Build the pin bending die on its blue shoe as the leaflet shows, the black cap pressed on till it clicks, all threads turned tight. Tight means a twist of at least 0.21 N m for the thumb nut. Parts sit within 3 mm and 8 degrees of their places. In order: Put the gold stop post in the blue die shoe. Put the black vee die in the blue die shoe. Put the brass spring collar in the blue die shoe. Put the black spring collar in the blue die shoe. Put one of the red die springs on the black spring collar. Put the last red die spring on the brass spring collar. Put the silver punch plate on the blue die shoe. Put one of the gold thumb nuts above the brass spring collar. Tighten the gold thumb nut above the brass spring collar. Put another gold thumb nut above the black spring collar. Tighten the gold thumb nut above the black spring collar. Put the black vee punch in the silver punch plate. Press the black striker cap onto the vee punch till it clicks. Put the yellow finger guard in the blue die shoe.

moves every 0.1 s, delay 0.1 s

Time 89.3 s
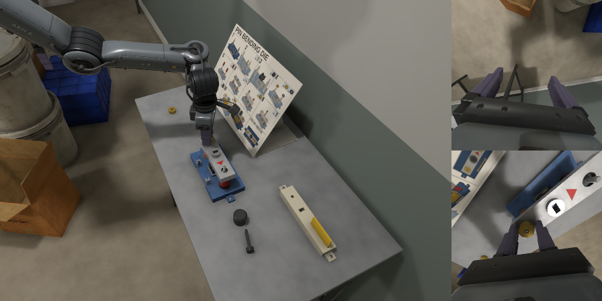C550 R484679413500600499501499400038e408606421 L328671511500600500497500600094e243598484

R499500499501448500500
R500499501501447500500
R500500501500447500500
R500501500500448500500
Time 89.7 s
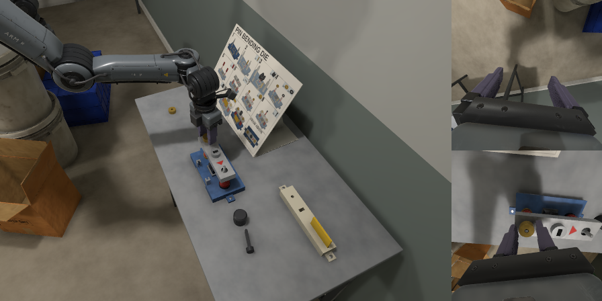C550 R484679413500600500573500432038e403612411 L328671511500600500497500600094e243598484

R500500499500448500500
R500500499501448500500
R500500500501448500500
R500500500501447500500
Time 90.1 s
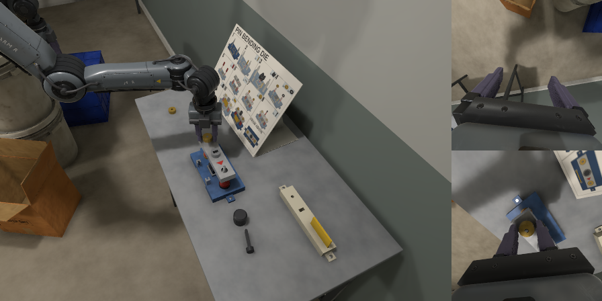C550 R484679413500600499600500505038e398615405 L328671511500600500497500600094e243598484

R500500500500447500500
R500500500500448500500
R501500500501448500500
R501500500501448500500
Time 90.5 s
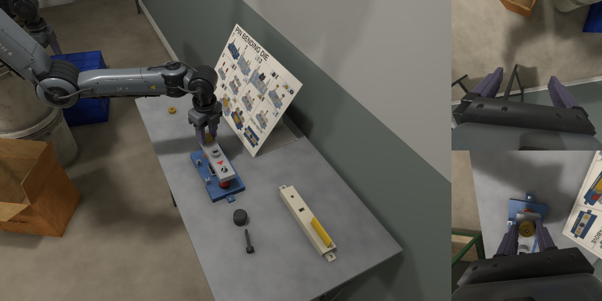C550 R484679413500600499565501576038e395617402 L328671511500600500497500600094e243598484

R500500500500448500500
R500500500500448500500
R500500500501448500500
R500500500501447500500
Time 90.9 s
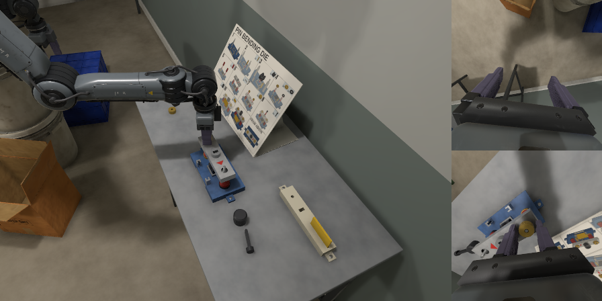C550 R484679413500600499490501599038e395617400 L328671511500600500497500600094e243598484

R500500500500447500500
R500500500500448500500
R500500500500448500500
R500500500500448500500
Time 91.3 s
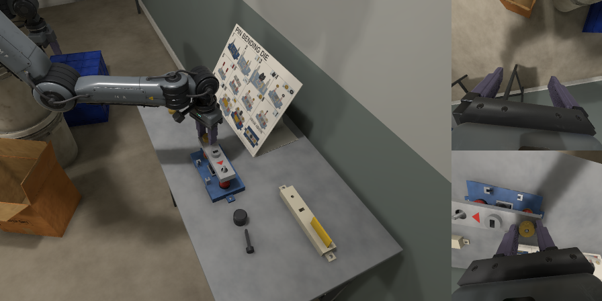C550 R484679413500600500421500561038e396617399 L328671511500600500497500600094e243598484

R500500500500448500500
R500500500500448500500
R500500500500448500500
R500500500500447501500
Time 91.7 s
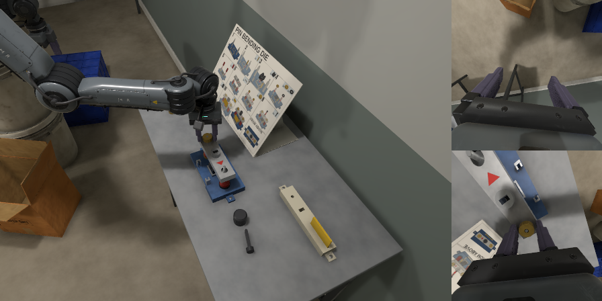C550 R484679413501600499401501485038e400615396 L328671511500600500497500600094e243598484

R500500500500447501500
R501499501501448500500
R500500500500448500500
R500500500500448501500
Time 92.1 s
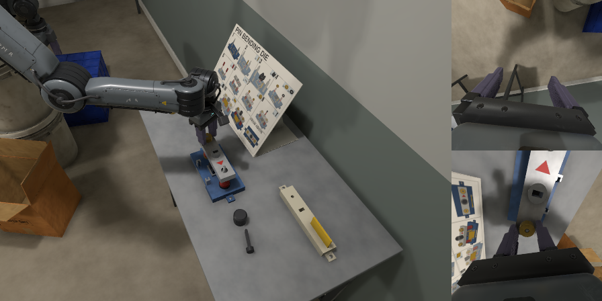C550 R484679413501600500443500418038e407611391 L328671511500600500497500600094e243598484

R500500500500448501500
R500499500501448500500
R500500499501447500500e511489487
R500500499500447501500
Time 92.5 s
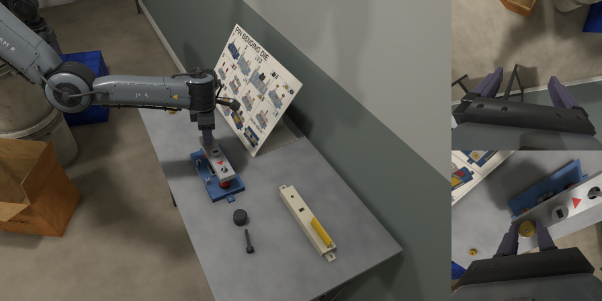C550 R484679413501600500519500402038e414605384 L328671511500600500497500600094e243598484

R500500501500448500500
R501500501500448500500
R500500500500447500500
R500499500501451500500
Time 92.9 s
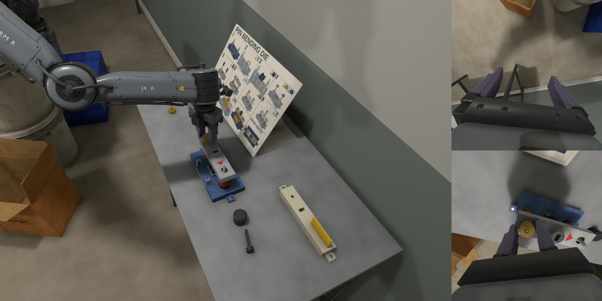C550 R484679413500600499584499446038e419600379 L328671511500600500497500600094e243598484

R499500500500470500500e508490492
R500500500500490500500
hold
R500500500500500501481
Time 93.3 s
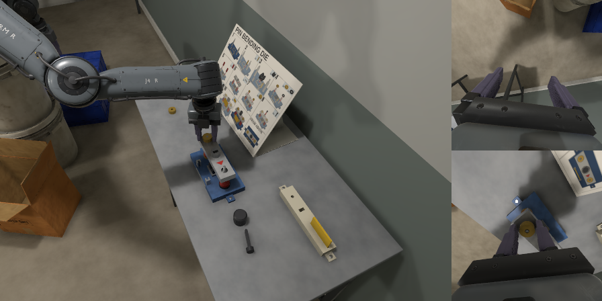C550 R484679413501600500600499491038e422596376 L328671511500600500497500600094e243598484

hold
hold
hold
hold
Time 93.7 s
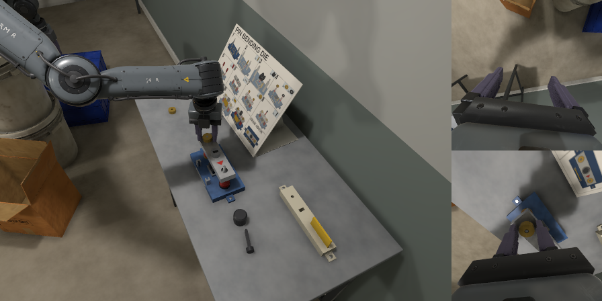C550 R484679413500600500600500491038e422596376 L328671511500600500497500600094e243598484

R500500500
hold
hold
R500500500500523500500e499500498
R500500500500545500500
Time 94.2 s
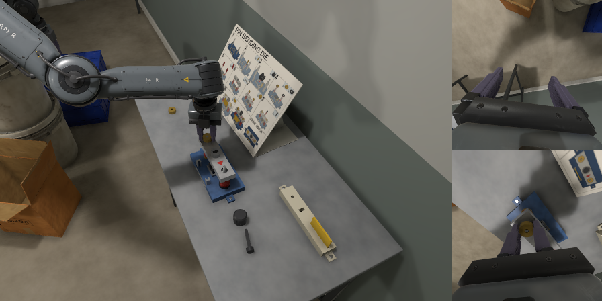C550 R484679413500600500600500491028e422596376 L328671511500600500497500600094e243598484

R500500500500552500500
R500500500500553499500
R500500500500553500500
R500500500500553500500e489512511
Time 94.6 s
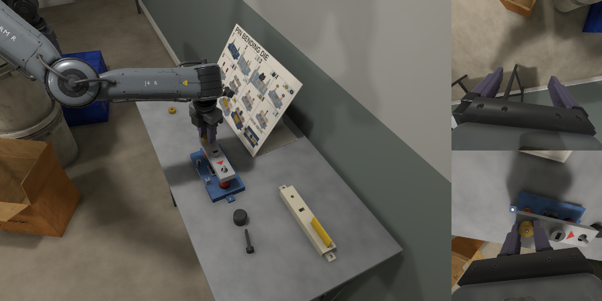C550 R484679413500600500567500426028e420598378 L328671511500600500497500600094e243598484

R500500500500553500500
R500500500500553500500e488512512
R500500500500553500500
R500500501500553500500
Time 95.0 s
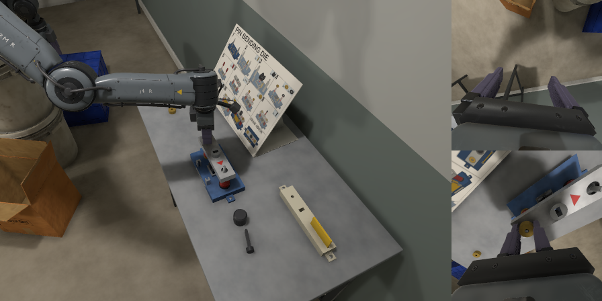C550 R484679413500600500493500400028e416603382 L328671511500600500497500600094e243598484

R500500501500553500500
R500500501500553500500e485514516
R500500501500553500500
R500500501500552500500
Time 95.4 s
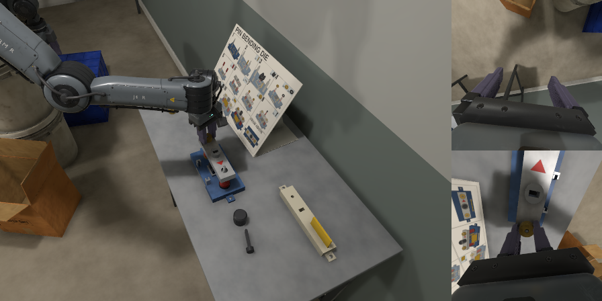C550 R484679413500600500423500437028e410608388 L328671511500600500497500600094e243598484

R500500501500553500500
R500500501500553500500
R500500501501553500500
R500500501501553500500
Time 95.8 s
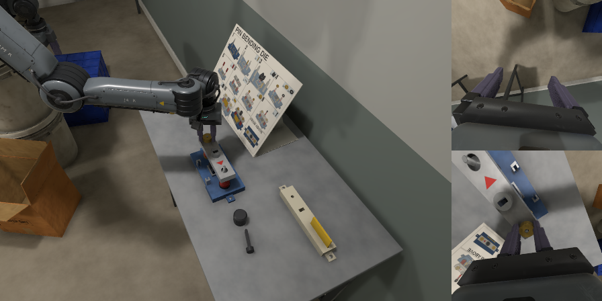C550 R484679413500600499401500512028e404613394 L328671511500600500497500600094e243598484

R500500501500553500500
R501500501500552500500
R501500501501552500500
R501500501500553499500
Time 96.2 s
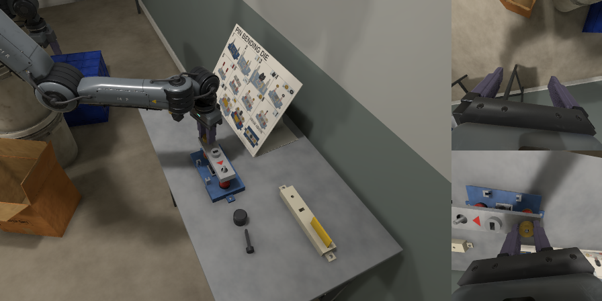C550 R484679413500600499440500580028e398616398 L328671511500600500497500600094e243598484

R501500501500553499500
R501500500501553499500
R501500500500553500500
R501500500500552500500
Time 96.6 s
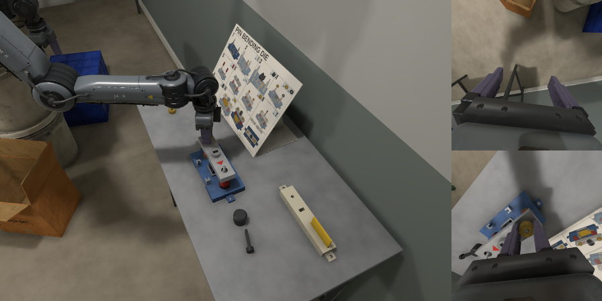C550 R484679413500600500517500599028e395617400 L328671511500600500497500600094e243598484

R501500500500552499500
R501500500500552499500
R501500500500553500500
R501500500500553500500
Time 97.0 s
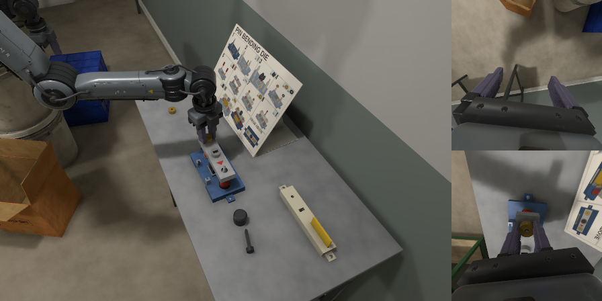C550 R484679413500600500583500556028e395617402 L328671511500600500497500600094e243598484

R500500500500552499500
R500500500500552499500
R500500500501553500500e505497506
R500500500501552500500
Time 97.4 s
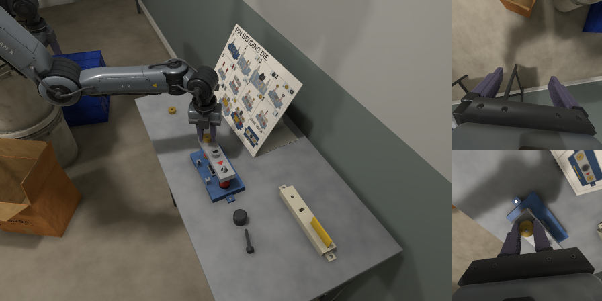C550 R484679413500600500598500479028e397616404 L328671511500600500497500600094e243598484

R500500500500552500500
R501500500499553500500
R501500500499553500500
R501500500500552500500
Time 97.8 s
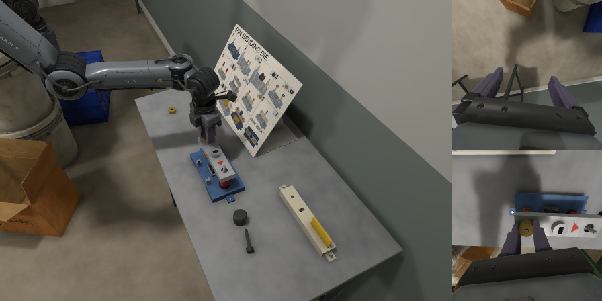C550 R484679413500600500552500414027e400614408 L328671511500600500497500600094e243598484

R501500500500552500500
R501500500500552500500e511489518
R501500500500553500500
R501500500500552500500
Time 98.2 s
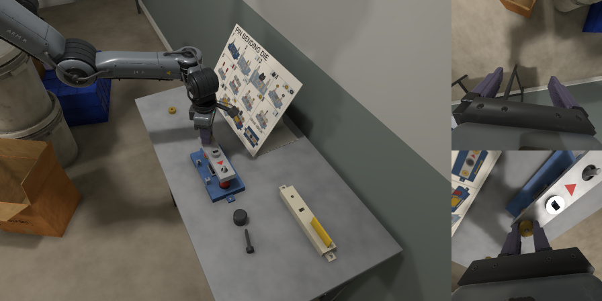C550 R484679413500600500474500403027e405609415 L328671511500600500497500600094e243598484

R501500500500552500500
R501500500500549500511
R501500500500530500500
R501500499500510500500
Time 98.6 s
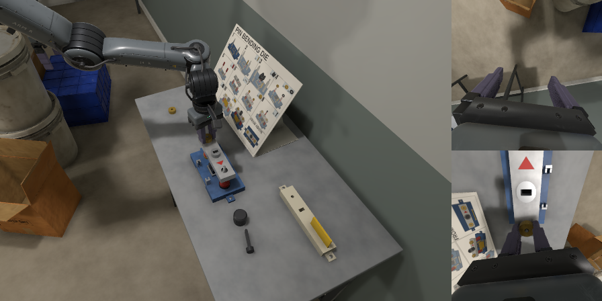C550 R484679413500600500413500450027e410603424 L328671511500600500497500600094e243598484

hold
hold
R500500500
hold
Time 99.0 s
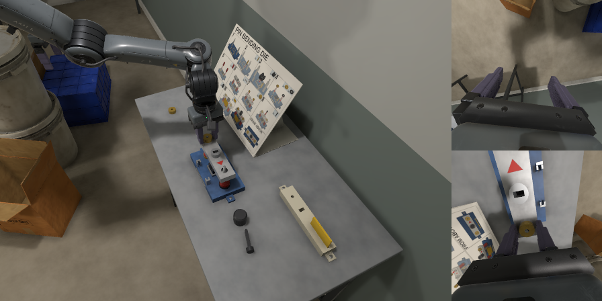C550 R484679413500600500409500458038e410603425 L328671511500600500497500600094e243598484

hold
hold
R500500500500478500500
R500500500500455500500
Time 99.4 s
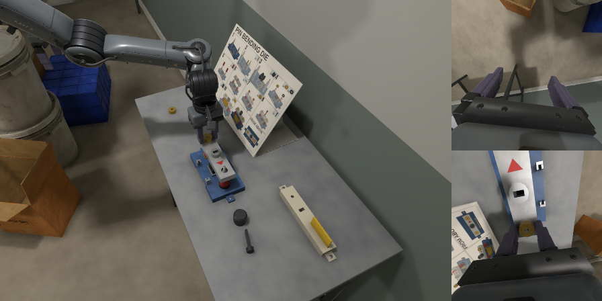C550 R484679413500600500409500458038e410603425 L328671511500600500497500600094e243598484

R500500499500447500500
R501500499500447500500e491512483
R500500500500447500500
R499500500500447500500
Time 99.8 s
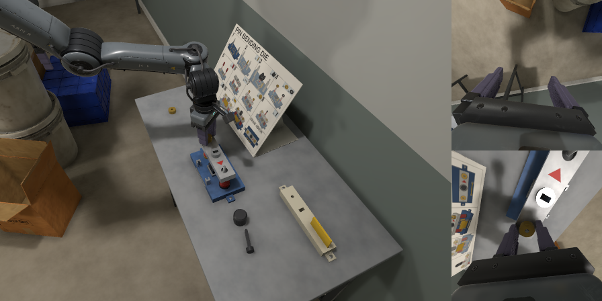C550 R484679413500600500461500408038e408607419 L328671511500600500497500600094e243598484

R500500500501448500500
R500500500501448500500e486513481
R500500500500448499500
R499501500500447500500
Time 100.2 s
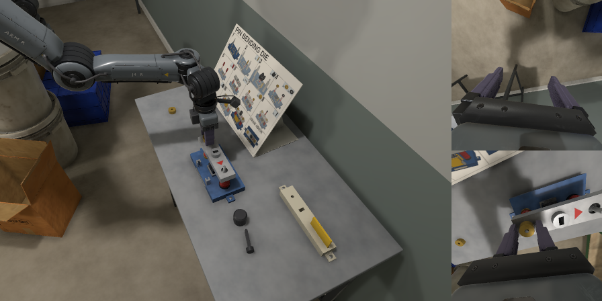C550 R484679413500600500540500408038e403612411 L328671511500600500497500600094e243598484

R500500500501447500500
R501500500501448500500
R500500500500448500500
R500500500500448500500
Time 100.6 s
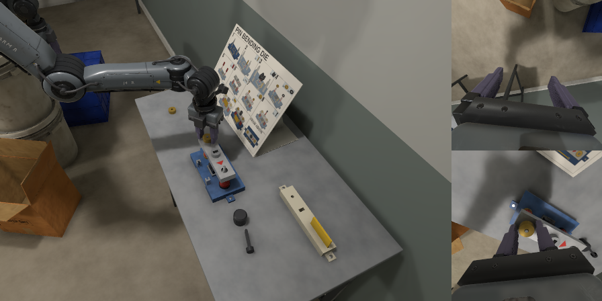C550 R484679413500600500594500466038e398615406 L328671511500600500497500600094e243598484

R500500500501448500500
R500500500501448500500
R500500500501448500500
R501500500500448500500
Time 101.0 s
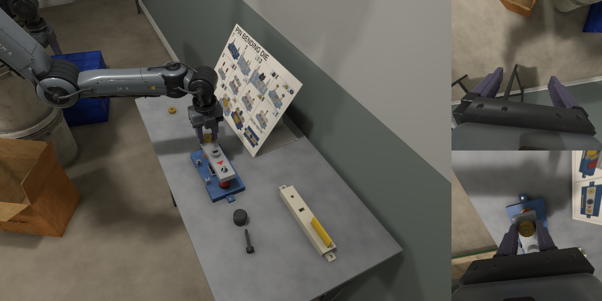C550 R484679413500600500590500545038e395617402 L328671511500600500497500600094e243598484

R500500500500448500500
R500500500500447500500
R500500499501447500500
R500500500501448500500
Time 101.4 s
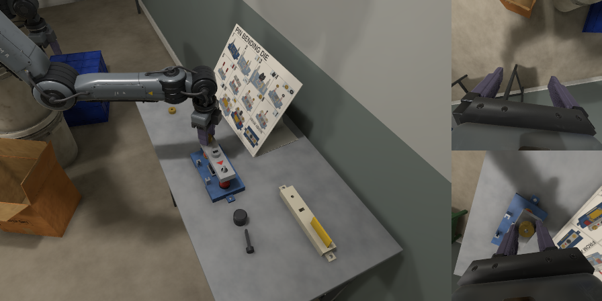C550 R484679413500600499530501596038e394617400 L328671511500600500497500600094e243598484

R500500501500448500500
R500500500500447500500
R501500500500448500500
R501499500500448500500
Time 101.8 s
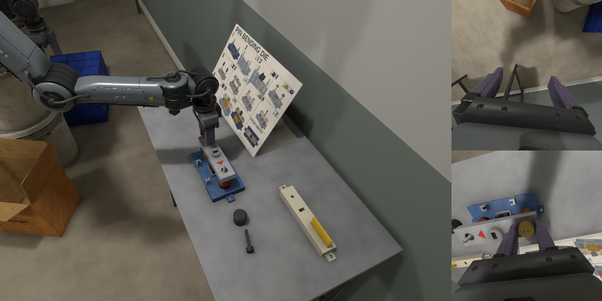C550 R484679413500600500451500587038e396617399 L328671511500600500497500600094e243598484

R500500500500448501500e513494493
R499500500500448501500
R500499500500447500500
R500500500501447500500
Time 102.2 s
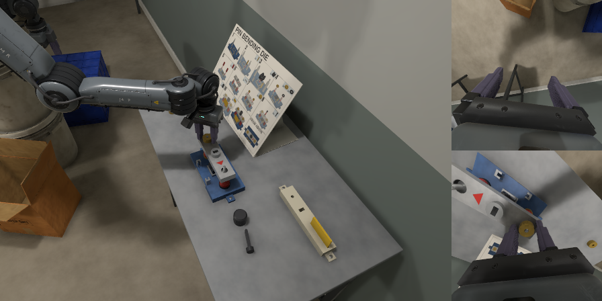C550 R484679413500600499403500525038e401614396 L328671511500600500497500600094e243598484

R500500500500448500500
R501500500500448500500
R500500500500448501500
R500500500500448501500
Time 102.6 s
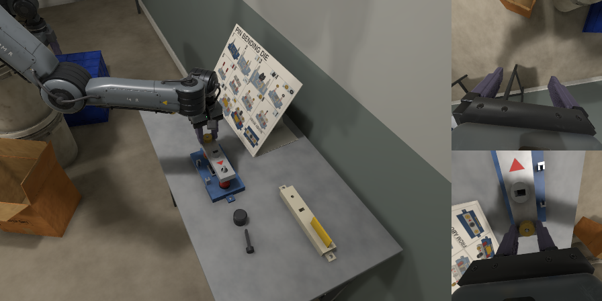C550 R484679413501600500415501447038e408610390 L328671511500600500497500600094e243598484

R500500500500448500500
R500500499500448500500
R500500499500447501500e511489489
R500500500501448501500
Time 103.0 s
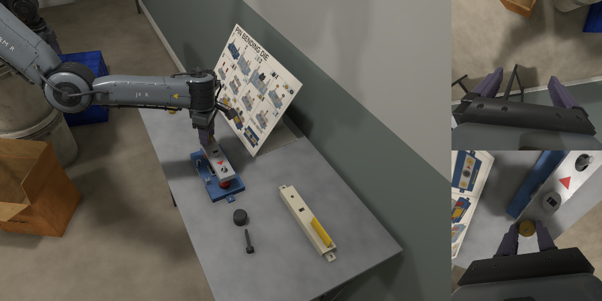C550 R484679413501600499479499402038e414604383 L328671511500600500497500600094e243598484

R500499501501448500500
R500499500500447500500
R500500500500447500500e508491493
R500500500500448500500
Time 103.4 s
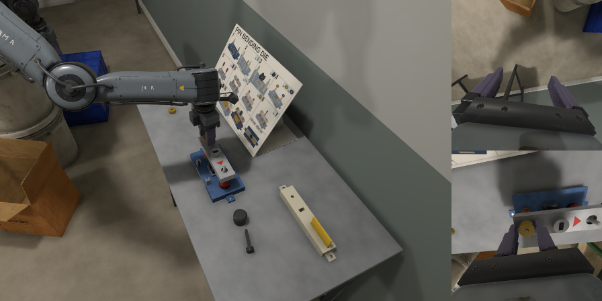C550 R484679413500600500557499418038e419600379 L328671511500600500497500600094e243598484

R499500500500448500500
R501499500500451500500
R501500500500469500500
Re504495497
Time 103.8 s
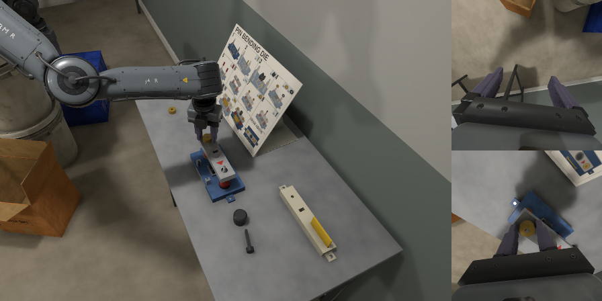C550 R484679413501600499598499482038e422595376 L328671511500600500497500600094e243598484

hold
R501499500501501500481
hold
R499500500500500501500
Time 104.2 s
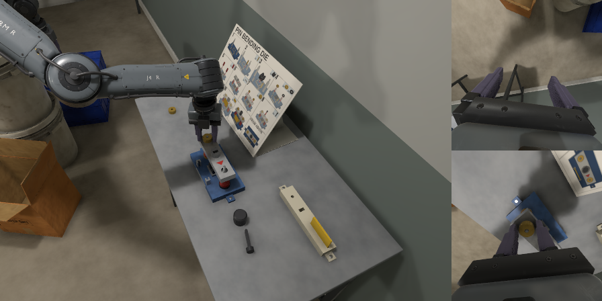C550 R484679413501600500600499491038e423594375 L328671511500600500497500600094e243598484

hold
hold
hold
hold
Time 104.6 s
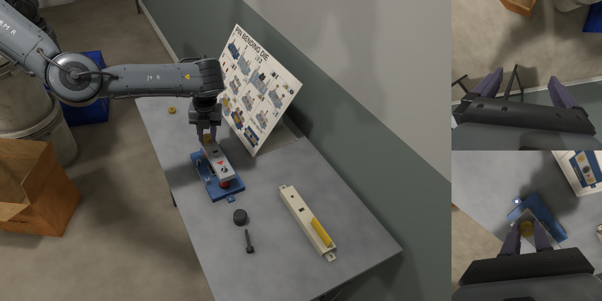C550 R484679413500600500600500491029e423594375 L328671511500600500497500600094e243598484

hold
R500500500500522500500e501499499
R500500500500544500500
R500500500500552500500
R500500500500552500500
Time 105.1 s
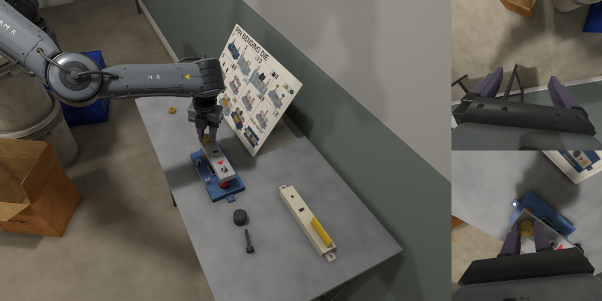C550 R484679413500600500591500459029e423594375 L328671511500600500497500600094e243598484

R500500500500552500500
R500500500500552500500e492511508
R500500500500553500500
R500500501500553500500e490512511
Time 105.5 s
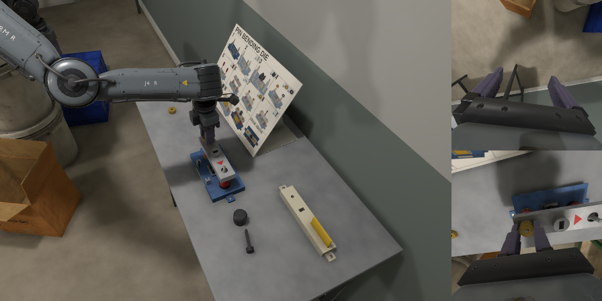C550 R484679413500600500534500406029e420598377 L328671511500600500497500600094e243598484

R500500501500552500500
R500500501500552500500
R500500500500552500500e489512512
R500500501500552500500
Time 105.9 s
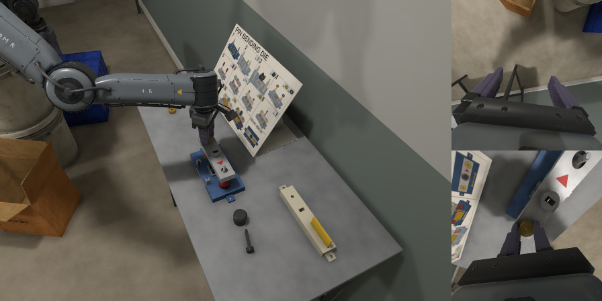C550 R484679413500600500456500410029e416603382 L328671511500600500497500600094e243598484

R500500501500552500500
R500500501500552500500
R500500501500553500500e484512516
R500500501500553500500
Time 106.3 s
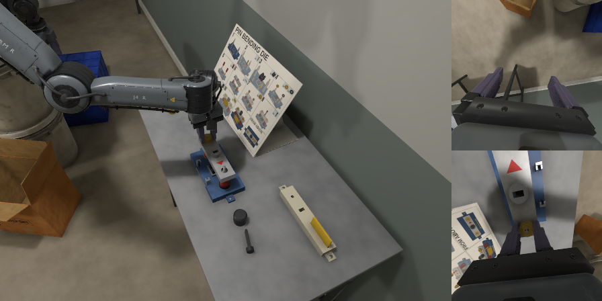C550 R484679413500600500405500468029e411608387 L328671511500600500497500600094e243598484

R500500501501552500500
R500500501501552500500
R500500501500552500500
R500500501500552500500
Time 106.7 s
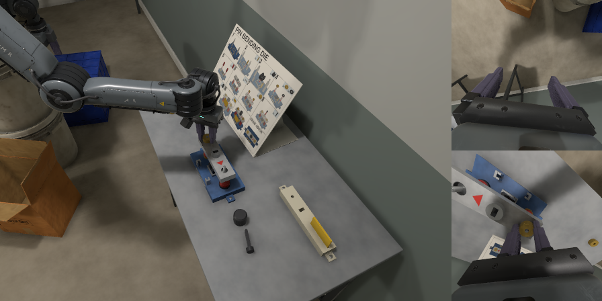C550 R484679413500600500411500546029e404613394 L328671511500600500497500600094e243598484

R500500501500552500500
R500500501500552500500
R500500500500552499500
R501500500500552499500
